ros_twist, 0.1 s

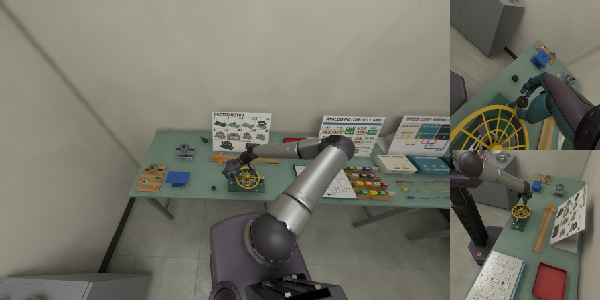R 445 21 118, -1 0 -100, 5 100 0, 35, tips 15 22 125, 24 72 126, 6 72 125, -10 40 66, -21 39 60. Base. Head -10 52. Camera 16 139 941, 61 -11 -79, -17 -99 0

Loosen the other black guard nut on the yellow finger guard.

twist: {linear: {x: 0.004, y: 0.000, z: 0.002}, angular: {x: 0.00, y: 0.00, z: 0.00}}
gripper: {position: 0.035}
thumb: {thumb_x: 0.000, thumb_y: 0.000, thumb_z: 0.000}
index: {index_x: 0.000, index_y: 0.000, index_z: 0.000}
middle: {middle_x: 0.000, middle_y: 0.000, middle_z: 0.000}
ring: {ring_x: 0.000, ring_y: 0.000, ring_z: 0.000}
little: {little_x: 0.000, little_y: 0.000, little_z: 0.000}
cmd_vel: {linear: {x: 0.000, y: 0.000}, angular: {z: 0.00}}
head: {pan: 0.00, tilt: 0.00}
